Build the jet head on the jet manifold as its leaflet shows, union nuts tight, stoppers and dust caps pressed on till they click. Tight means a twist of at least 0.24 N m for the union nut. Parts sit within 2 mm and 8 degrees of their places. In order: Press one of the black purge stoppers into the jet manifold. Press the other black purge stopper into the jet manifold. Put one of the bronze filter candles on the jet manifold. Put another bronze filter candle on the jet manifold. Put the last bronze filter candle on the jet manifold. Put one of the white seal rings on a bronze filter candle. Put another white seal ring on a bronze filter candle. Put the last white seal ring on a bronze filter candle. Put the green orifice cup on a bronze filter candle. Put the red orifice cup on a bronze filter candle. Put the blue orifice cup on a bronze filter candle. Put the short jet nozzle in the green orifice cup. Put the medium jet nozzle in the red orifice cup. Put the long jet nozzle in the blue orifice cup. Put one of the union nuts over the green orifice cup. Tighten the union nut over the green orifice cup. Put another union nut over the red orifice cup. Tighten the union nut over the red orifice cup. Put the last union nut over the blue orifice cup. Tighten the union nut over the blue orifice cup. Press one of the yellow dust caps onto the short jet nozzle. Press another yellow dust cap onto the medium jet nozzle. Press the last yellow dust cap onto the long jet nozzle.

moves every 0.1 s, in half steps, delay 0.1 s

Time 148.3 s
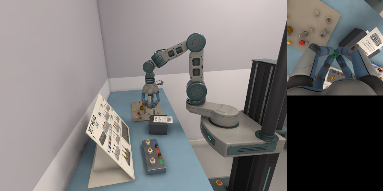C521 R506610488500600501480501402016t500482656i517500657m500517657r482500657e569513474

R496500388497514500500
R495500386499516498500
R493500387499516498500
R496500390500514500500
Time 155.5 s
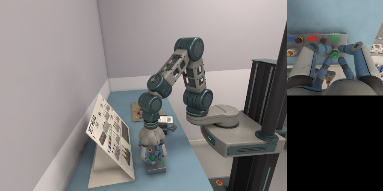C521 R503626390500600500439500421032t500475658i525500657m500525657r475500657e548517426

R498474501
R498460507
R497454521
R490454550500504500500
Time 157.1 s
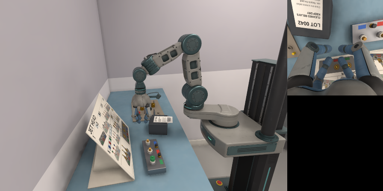C521 R491612454500600500426500433032t500475658i525500657m500525657r475500657e556514458

R481500613501508502500
R481500613501508502500
R481500613500510500500
R481502613502510499500
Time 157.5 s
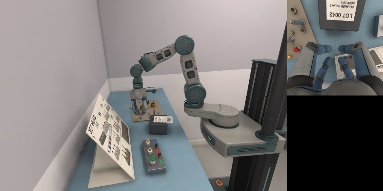C521 R487612478500600499422499437032t500475658i525500657m500525657r475500657e551515467

R481502613503510500500
R480504612501510502500
R482506608501510502500
R484510595501508502500
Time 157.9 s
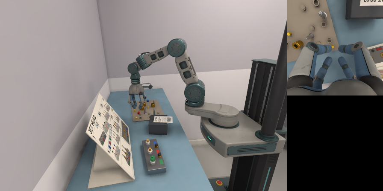C521 R483612502501600499418500443032t500475658i525500657m500525657r475500657e545519479

R487510574501506502500
R490512550
R495514531501502502500
R497508515
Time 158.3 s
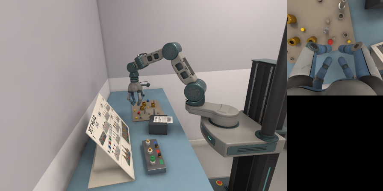C521 R480615519500600499415500447032t500475658i525500657m500525657r475500657e540524488

R498502504
hold
hold
hold
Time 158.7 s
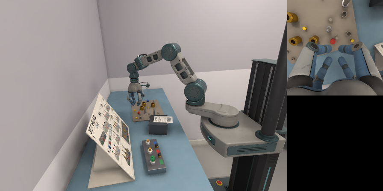C521 R480616521500600500415500448032t500475658i525500657m500525657r475500657e539525489

hold
hold
R499500498
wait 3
R501518502500502500500t500488500i512500500m500512500r488500500
R501536502t500487500i513500500m500513500r487500500
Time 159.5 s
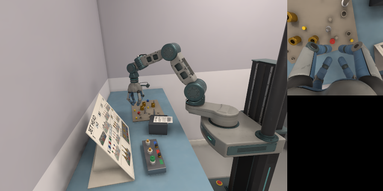C521 R480616521500600500415500448032t500475658i525500657m500525657r475500657e539525489

R501548502
R501548502500502500500
R501548502
R502548499
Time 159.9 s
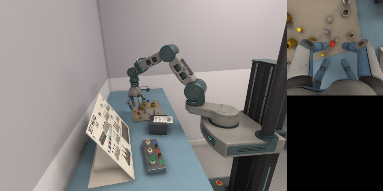C521 R480625521500600500414500449057t500462658i538500657m500538657r462500657e536527490

R502540499
R500528500
R500520500
R500516500
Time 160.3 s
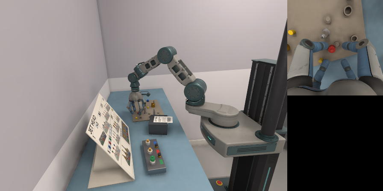C521 R480633521500600500414500449057t500462658i538500657m500538657r462500657e534530492

R496510498
R490504495
R488500492
R488498492
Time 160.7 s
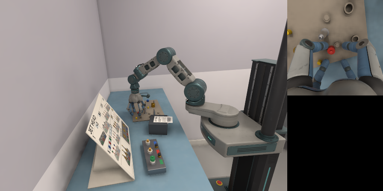C521 R479636521500600500414500449057t500462658i538500657m500538657r462500657e532531492

R489498493
R489500493
R489500493
R489500493
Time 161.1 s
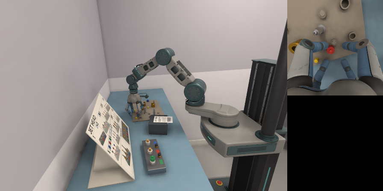C521 R477636519500600500414500449058t500462658i538500657m500538657r462500657e531531491

R489500493
R490500495
R499500498
R507500505
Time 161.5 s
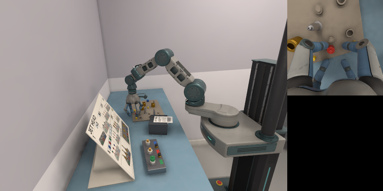C521 R475636518500600500414500449058t500462658i538500657m500538657r462500657e530532490

R513500510
R516500510
R514500507
R510500505
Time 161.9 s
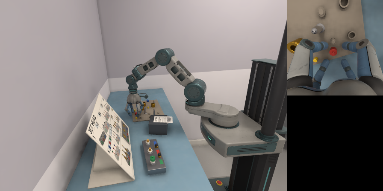C521 R477636519500600500414500449058t500462658i538500657m500538657r462500657e531531491

hold
R501500502
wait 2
Rt500506500i495500500m500496500r504500500
hold
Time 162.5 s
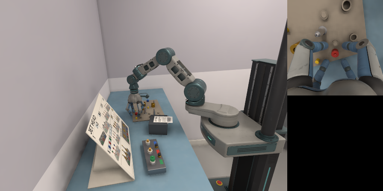C521 R478636520500600500414500449058t500462658i538500657m500538657r462500657e532531492

Rt500506500i495500500m500496500
Rt500506500i495500500m500496500r504500500
Rt500506500i495500500m500496500r504500500
Rt500506500i495500500m500496500r504500500
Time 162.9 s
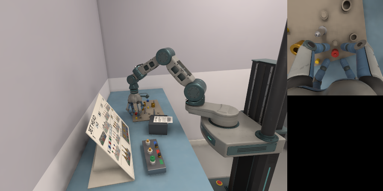C521 R478636520500600500414500449046t500469658i533500657m500534657r466500657e532531492

Rt500506499i495500500m500496500r504500500
Rt500506499i495500500m500496500r504500500
Rt500505500i495500500m500496500r504500500
Rt500504500i495500500m500496500r504500500
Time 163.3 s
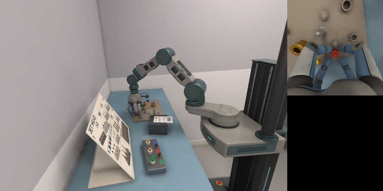C521 R478636520500600500414500449034t500476657i527500657m500529657r471500657e532531492

Rt500504500i495500500m500496500r504500500
Rt500505500i495500500m500496500r504500500
Ri495500500m500496500r504500500
Rt500504500i495500500m500496500r504500500
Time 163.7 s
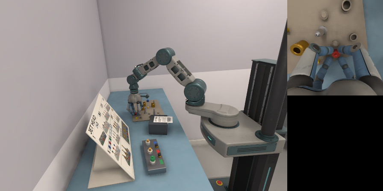C521 R478636520500600500414500449024t500482657i522500657m500525657r475500657e532531492

Rt500505500i495500500m500496500r504500500
Rt500503500i495500500m500498500r504500500
Rt500502499i496500498m500496498r502500499
Rt500505496i491500495m500490495r507500496
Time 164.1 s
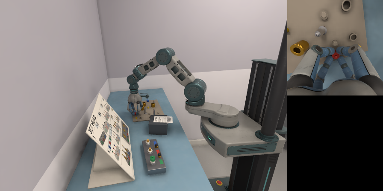C521 R478636520500600500414500449018t500485658i518500658m500523658r479500657e532531492

Rt500509494i486500491m500484492r512500493
R500498500i486500492r512500494
R502482499t500505497i491500495m500490495r506500497
R502460499t500505498i492500496
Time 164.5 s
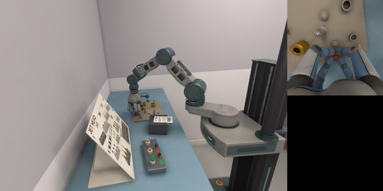C521 R478636520500600500414500449016t500486656i516500657m500522657r481500656e532531492

R504436489m500489495
R505420475500498500500
R510418450500494500500
R513424429499492498500t500507497i489500495m500487494r509500496
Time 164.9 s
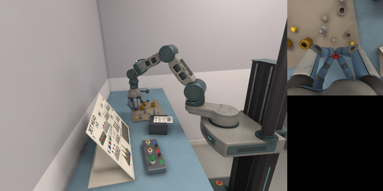C521 R479623517499600500414499449017t500486657i516500657m500522657r481500656e537526488

R517442409499492498500t500508496i488500494m500486493r510500495
R519460399499490498500i487500494m500485493r511500495
R521474392500488497500
R523484391500490497500
